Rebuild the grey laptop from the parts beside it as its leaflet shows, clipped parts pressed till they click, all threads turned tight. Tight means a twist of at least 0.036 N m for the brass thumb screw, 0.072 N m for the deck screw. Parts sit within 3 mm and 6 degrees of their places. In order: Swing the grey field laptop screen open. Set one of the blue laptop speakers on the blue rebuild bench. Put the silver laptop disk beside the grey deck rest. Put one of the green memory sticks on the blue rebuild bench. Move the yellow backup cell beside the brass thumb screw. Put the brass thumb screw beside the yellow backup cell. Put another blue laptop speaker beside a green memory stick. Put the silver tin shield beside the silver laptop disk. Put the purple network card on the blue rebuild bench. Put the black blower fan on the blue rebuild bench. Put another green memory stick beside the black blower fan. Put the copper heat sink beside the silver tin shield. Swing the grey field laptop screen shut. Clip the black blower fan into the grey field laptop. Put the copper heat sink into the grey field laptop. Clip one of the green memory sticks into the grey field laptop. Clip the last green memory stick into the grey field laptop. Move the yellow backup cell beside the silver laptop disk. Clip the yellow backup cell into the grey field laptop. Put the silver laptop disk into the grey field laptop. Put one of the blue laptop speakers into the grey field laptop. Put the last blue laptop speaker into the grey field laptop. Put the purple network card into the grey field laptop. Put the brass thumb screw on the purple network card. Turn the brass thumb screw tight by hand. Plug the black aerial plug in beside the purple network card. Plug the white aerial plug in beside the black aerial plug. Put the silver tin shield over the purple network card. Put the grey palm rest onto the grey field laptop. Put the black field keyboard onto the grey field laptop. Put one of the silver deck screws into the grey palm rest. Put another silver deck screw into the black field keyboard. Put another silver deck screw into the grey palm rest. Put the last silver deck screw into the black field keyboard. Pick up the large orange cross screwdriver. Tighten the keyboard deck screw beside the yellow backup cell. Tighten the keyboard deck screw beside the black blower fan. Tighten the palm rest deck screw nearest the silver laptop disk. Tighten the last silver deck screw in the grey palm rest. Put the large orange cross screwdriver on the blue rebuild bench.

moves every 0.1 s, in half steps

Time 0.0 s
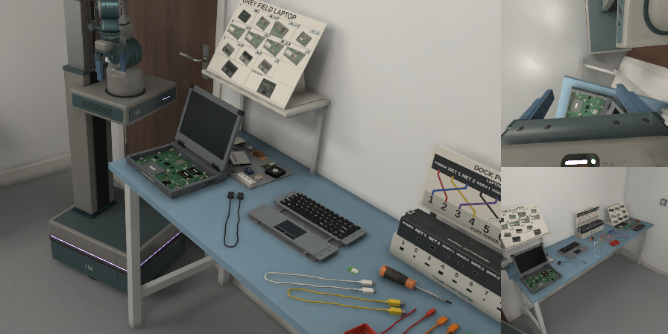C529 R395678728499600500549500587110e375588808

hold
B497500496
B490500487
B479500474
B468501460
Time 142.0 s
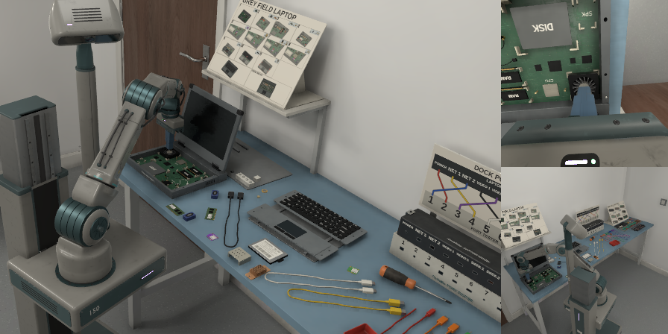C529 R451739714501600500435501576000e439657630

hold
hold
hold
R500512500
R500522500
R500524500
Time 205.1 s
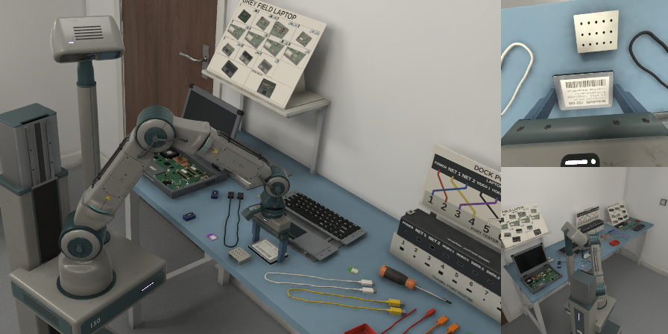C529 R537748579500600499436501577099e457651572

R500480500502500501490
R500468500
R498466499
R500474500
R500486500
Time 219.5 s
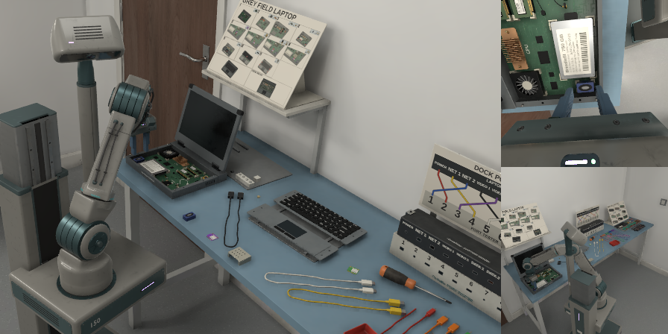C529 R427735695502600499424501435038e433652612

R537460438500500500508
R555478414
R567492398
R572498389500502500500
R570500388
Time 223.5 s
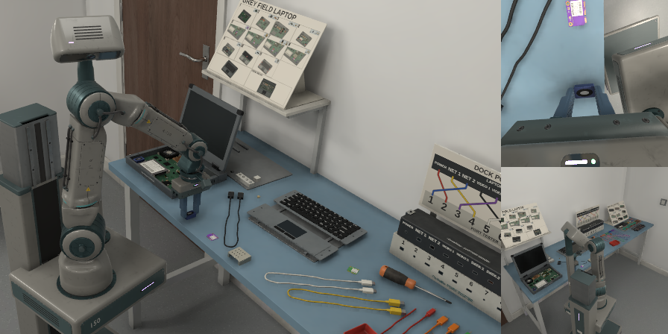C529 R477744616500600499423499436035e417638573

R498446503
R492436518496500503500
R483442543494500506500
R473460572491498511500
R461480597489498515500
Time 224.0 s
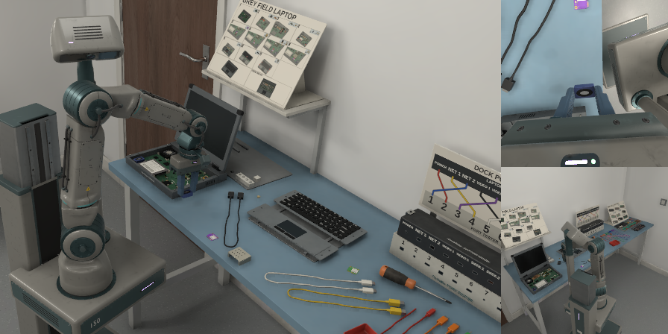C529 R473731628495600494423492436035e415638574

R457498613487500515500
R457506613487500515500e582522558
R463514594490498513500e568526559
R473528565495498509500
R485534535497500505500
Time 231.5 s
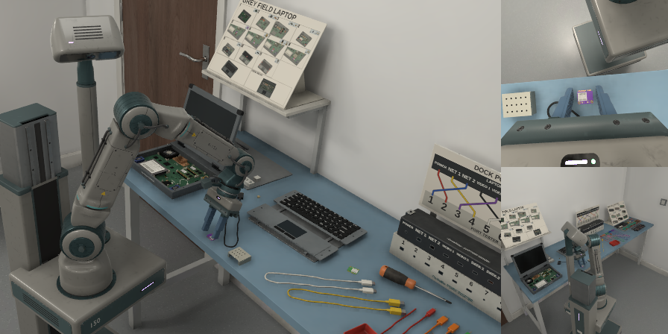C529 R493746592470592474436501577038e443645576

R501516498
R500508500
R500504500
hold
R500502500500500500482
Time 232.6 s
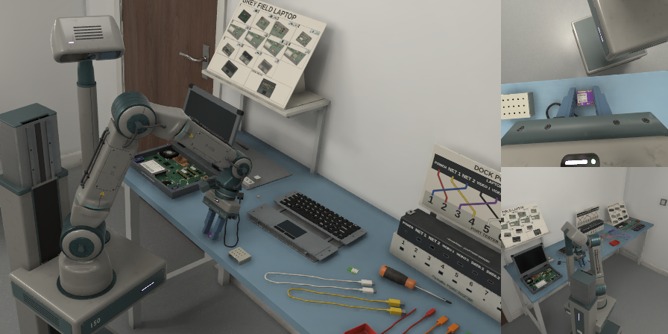C529 R493746591471593475436501577029e442644576

R500484504500498500500
R503496504
R501510503
R500516500
R500512500
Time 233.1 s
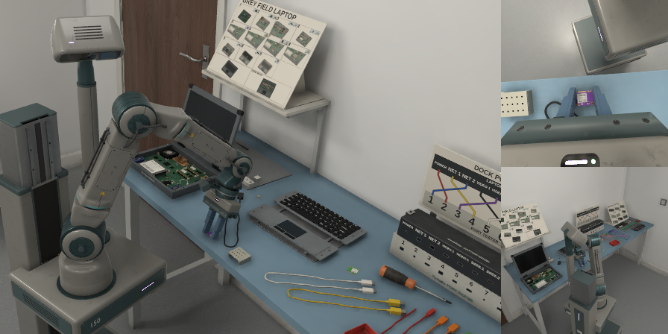C529 R493747592471592475435501576029e443645576

R500506500
hold
hold
hold
R500500500500500500508
hold
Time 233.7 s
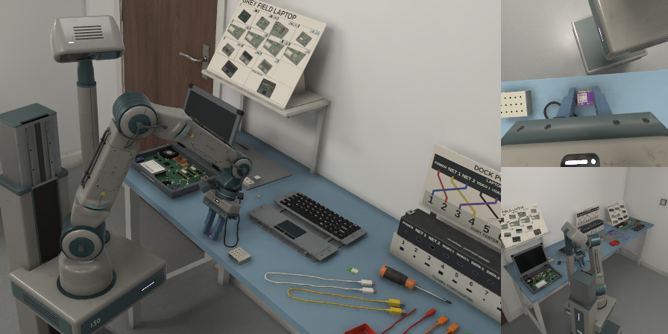C529 R493747592472593475435501576029e443645576

R500500500500500500510
R500500500500500500508
hold
hold
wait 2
R500496500
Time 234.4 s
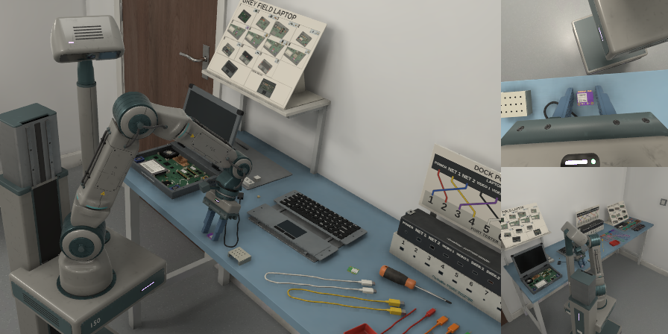C529 R494747592472593475435501576037e443645576

R500486500501500498500
R503480502510500490503
R506476506524500474500
R511476509536500456500
R514480515549500442500
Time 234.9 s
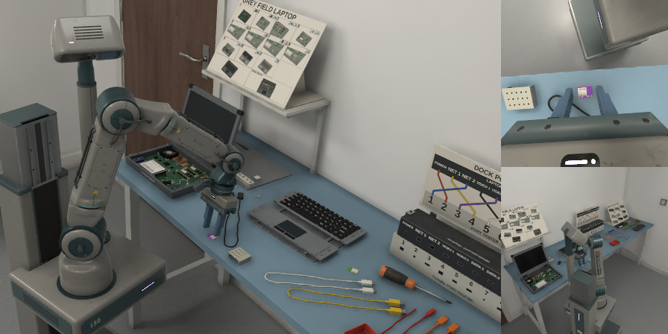C529 R495743594489599490435500576040e430640572

R515482513548500444500
R514484508536500456500
R510490506523500472500
hold
hold
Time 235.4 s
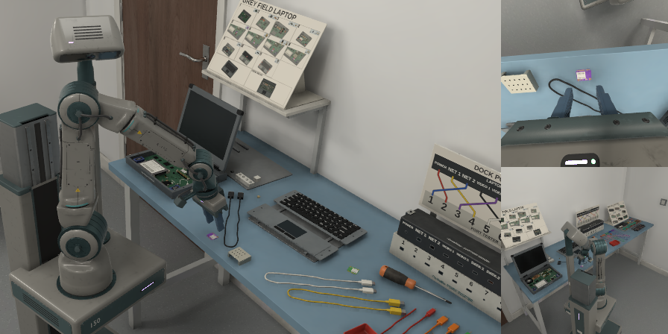C529 R498740596522596518435501576040e411638570

hold
R500506500
R500514500
R500526500501500498500
R498532499
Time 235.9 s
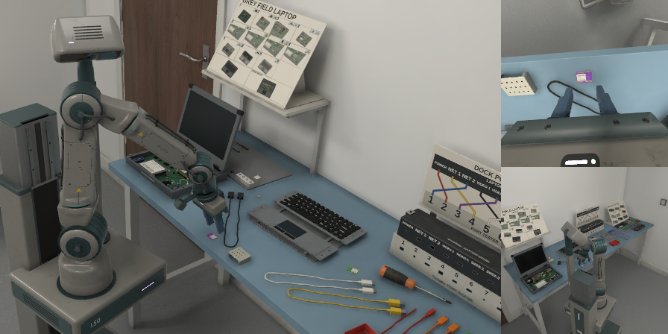C529 R498743596522596518435501576040e413638570

R498530499
R500522500
R499514502
R500508500
R500504500
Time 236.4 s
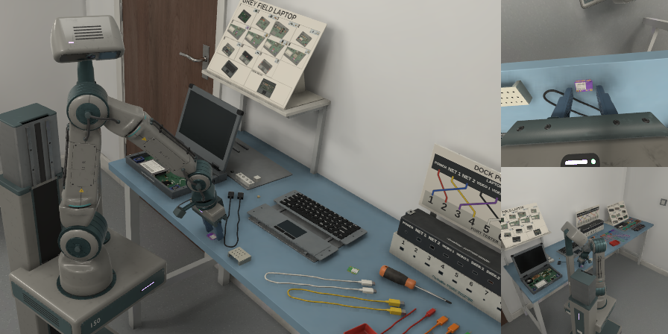C529 R498748596523596518435501576040e416638570

R500502500500502500480
hold
hold
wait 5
R500500500
R500492500
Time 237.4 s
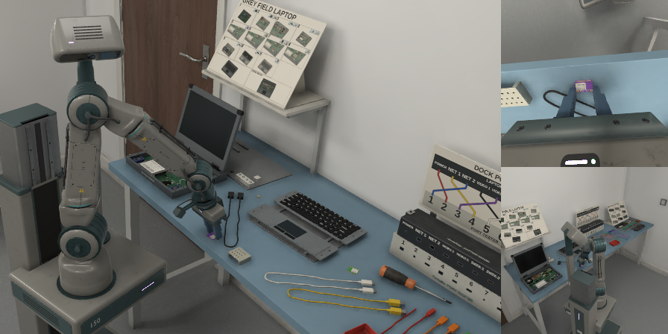C529 R497748596523596518436501576029e416638570

R500478500
R499452502
R497432505
R484430525
R467444550
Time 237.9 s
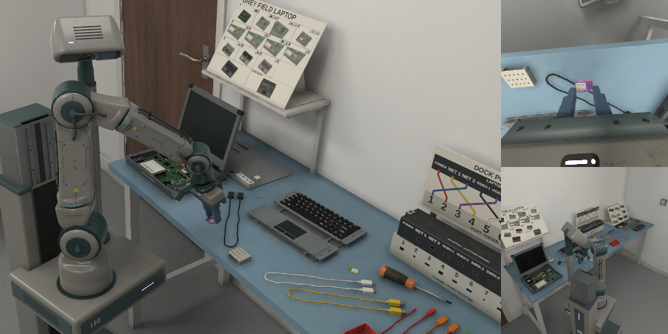C529 R495734600523596518436501577029e407638570

R449468582500498500500
R438488603
R431498615
R427500617
R427500617
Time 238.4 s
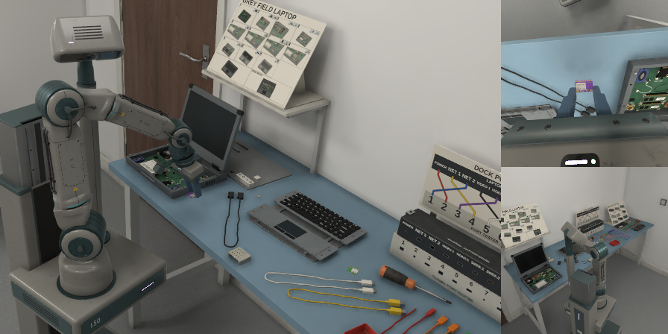C529 R478731628523596518435502576029e399638571

R427500617
R429500618
R428502616
R434508605
R444516590
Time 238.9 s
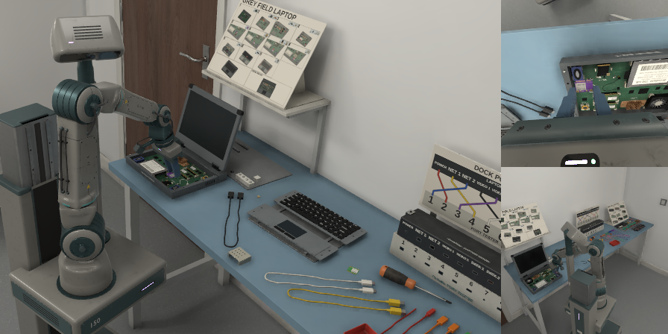C529 R460732658524595518435502576029e408638575

R463532562
R481546533500500500500
R493542512
R498530503
R498514499
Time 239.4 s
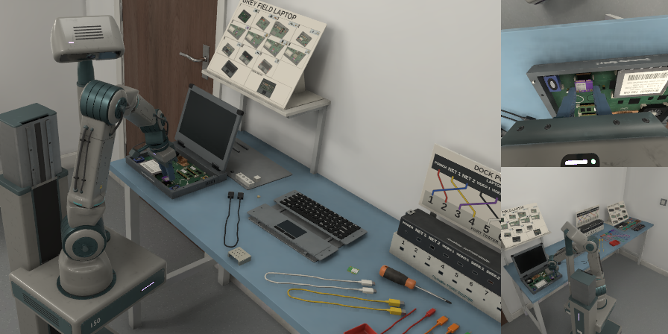C529 R456741664524595518435501576029e423640581

hold
R501500498
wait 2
R500500500
R500502500499500502500
R502508501
R502512501500500504500e508504507
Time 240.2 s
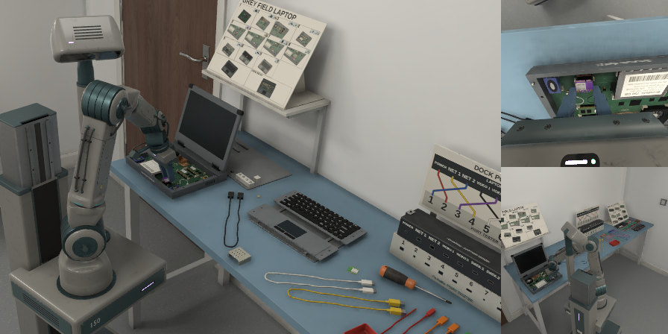C529 R456742664523596518435501576029e424640581

R499514502
R499510502499500502500
R500508500
hold
R500504500
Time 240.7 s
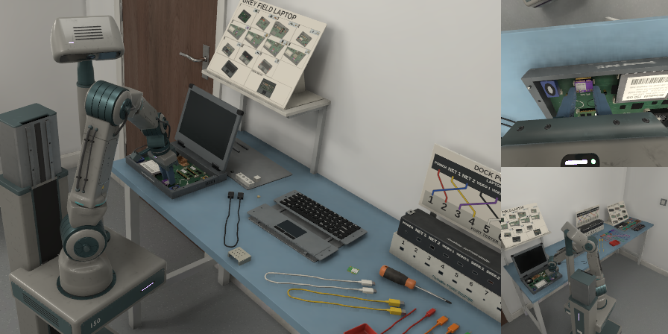C529 R456744665521596517435501576029e426641582

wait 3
R498502499
hold
hold
R497502501
hold
R497502498
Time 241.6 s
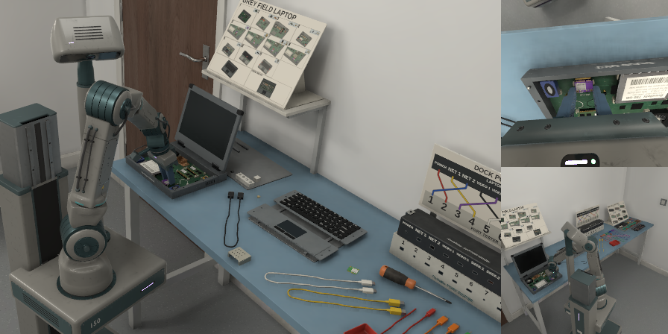C529 R456744665521596517435501576029e426641582

R499502497
hold
R503502499
hold
R502500501
hold
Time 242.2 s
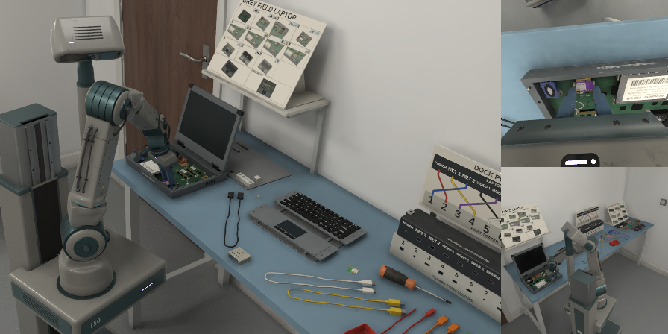C529 R456745665521596517435500576029e426641583

R501502498
hold
hold
R501500498500500500508
R502500501500500500510
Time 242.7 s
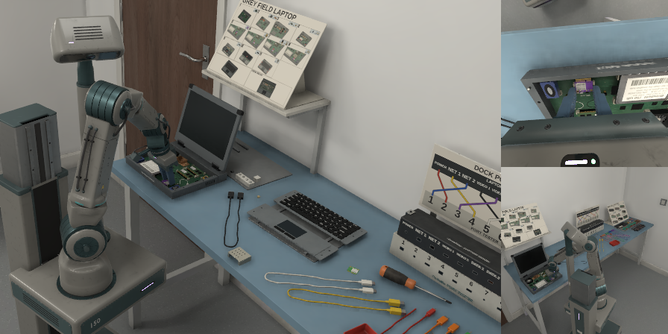C529 R456745665521596518435500576029e426641582

R502500501500500500504
R500500500
hold
hold
hold
R497498501
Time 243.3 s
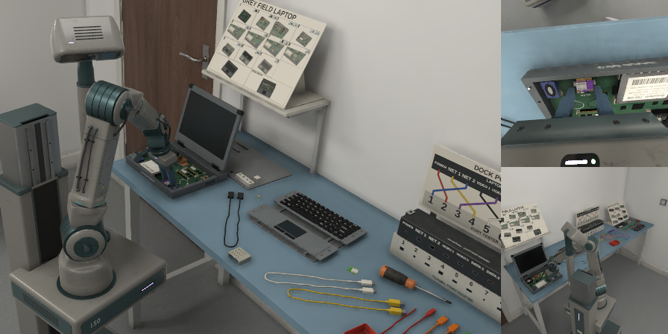C529 R456745665521596518435500576033e426641582

R497492501
R500484500
R503464499500498500500
R504446500499494497500
R521442496494482490500
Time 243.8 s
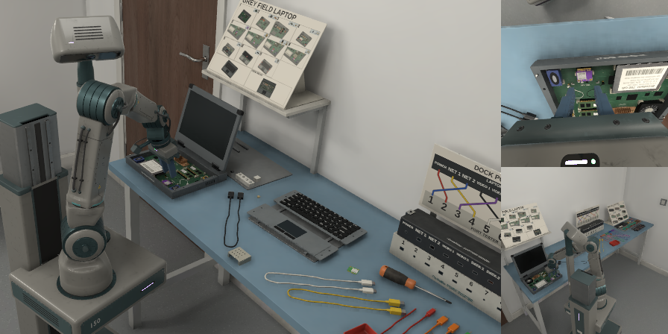C529 R457736665522596518432502574033e421640580

R541452493489466482487
R563470490483446472500
R580486488477430464500
R589496484470426460500
R592498483466426458500
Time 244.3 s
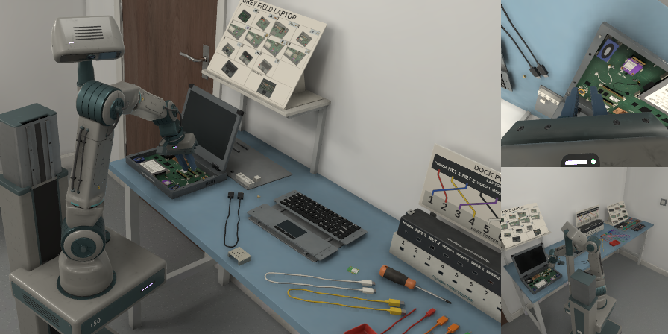C529 R476730661540590516410536523020e421639579

R589496484464426459500
R589496484458426460500
R591496485454430460500
R591496485452432459500
R589496484449434460500
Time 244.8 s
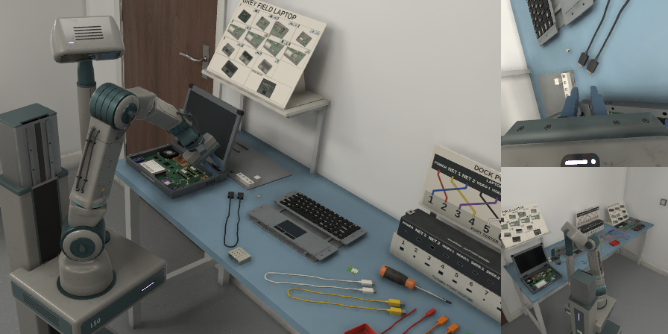C529 R501729657561578514437558448020e430641579

R589496484445436460500
R589496484441440462500
R589494484439444461500
R589494484437446462500
R583498487437450465500
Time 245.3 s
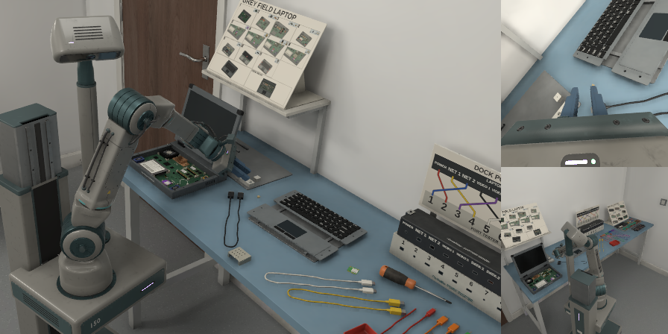C529 R524728653578562512495525403020e440645581

R569512488448462471500
R549526491460474477500
R528542495476486486500
R510552499491494495500
R503544499499498497500
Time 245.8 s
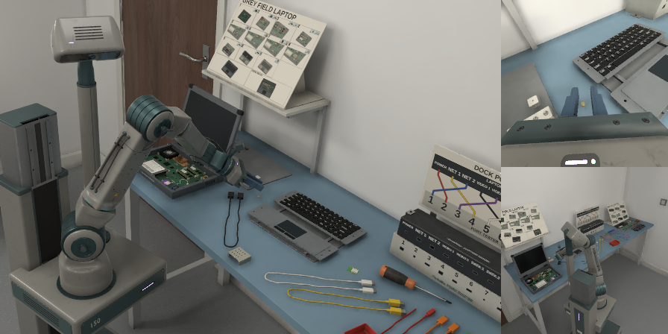C529 R533738652584554511514499401020e451650585

R500530500
R498514499
hold
hold
R500500500
R500502500499500502495
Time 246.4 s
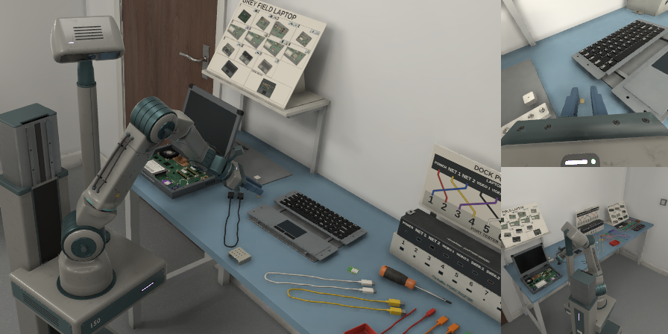C529 R533741652584553512514500401020e454652586

R499508502
R499516506
R498522508
R499520506
R498512503
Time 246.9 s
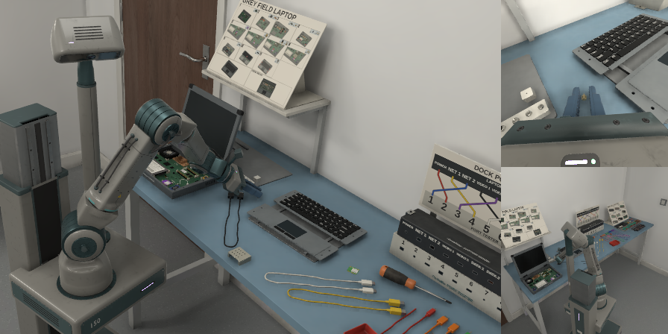C529 R533745653584554511514499401015e457654587

hold
hold
hold
R500502500
R500504500
R501506498
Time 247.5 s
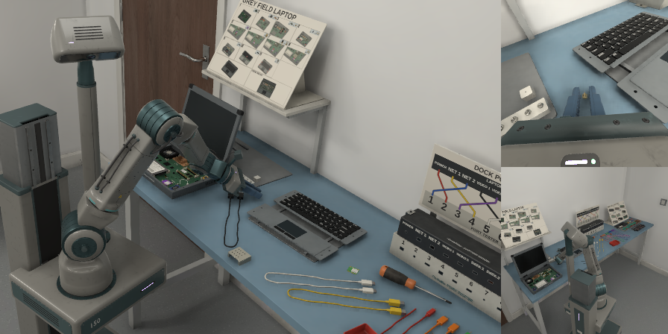C529 R533746653584553511514499401015e457654588

R501508498
R500508500
R500508500
R500500500
hold
hold
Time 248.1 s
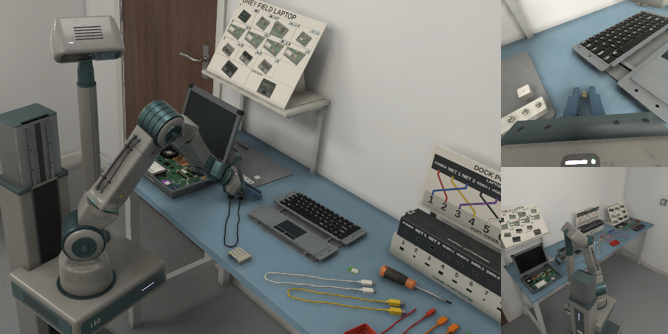C529 R533747653584553511514499401015e458655588

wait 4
R498500499
R497498501
hold
hold
R501500498500500500485
hold
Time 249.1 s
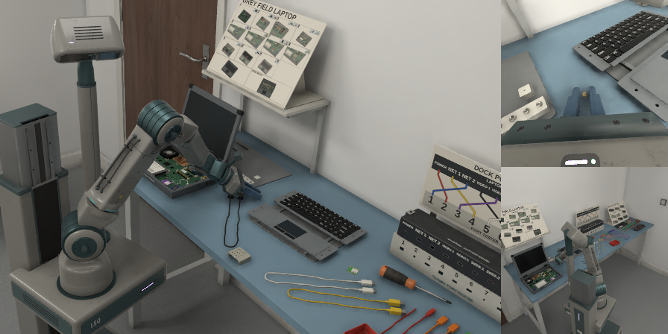C529 R533747653584553512514499401007e458654588

hold
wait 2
R500494500
R500486500
R500482500
R498484499
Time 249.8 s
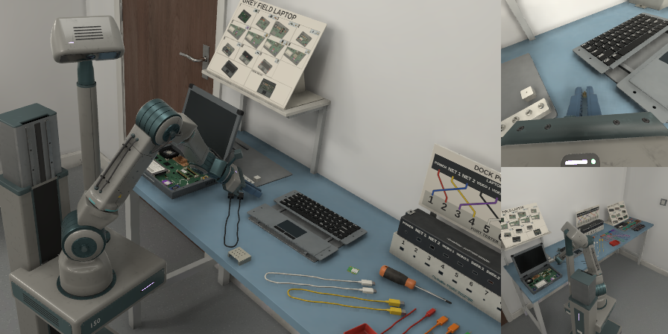C529 R533744653584554511514499401007e456653588

R500490500
hold
R500500500
hold
R498498499
R500484500
